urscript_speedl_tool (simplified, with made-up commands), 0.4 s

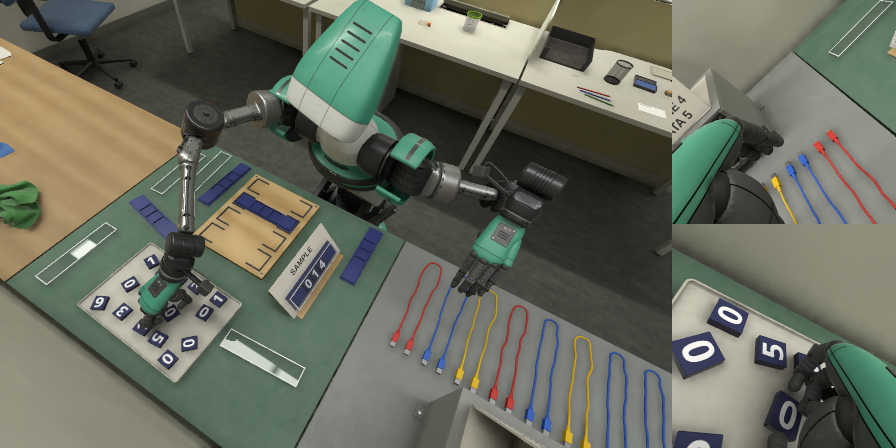R -333 816 292, 0 100 0, -72 0 -69, 25, tips 16 19 106, 16 75 108, 6 44 74, -10 40 66, -22 40 60. L 346 606 348, 0 100 0, 59 0 81, 96, tips 15 12 123, 21 -106 124, 4 -106 125, -13 -107 122, -28 -104 102. Base. Camera 821, 7 81 59, 100 -9 0

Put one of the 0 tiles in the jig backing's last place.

right: speedl(in_tool([0.000, 0.000, 0.000, 0.00, 0.00, 0.00]), a=5)
right: rq_move(209)
right: set_thumb([0.000, 0.010, 0.000])
right: set_index([0.002, -0.022, 0.000])
right: set_middle([0.000, 0.000, 0.000])
right: set_ring([0.000, 0.000, 0.000])
right: set_little([0.000, 0.000, 0.000])
left: speedl(in_tool([0.000, 0.000, 0.000, 0.00, 0.00, 0.00]), a=5)
left: rq_move(0)
left: set_thumb([0.000, 0.000, 0.000])
left: set_index([0.000, 0.000, 0.000])
left: set_middle([0.000, 0.000, 0.000])
left: set_ring([0.000, 0.000, 0.000])
left: set_little([0.000, 0.000, 0.000])
set_base([0.000, 0.000, 0.000])
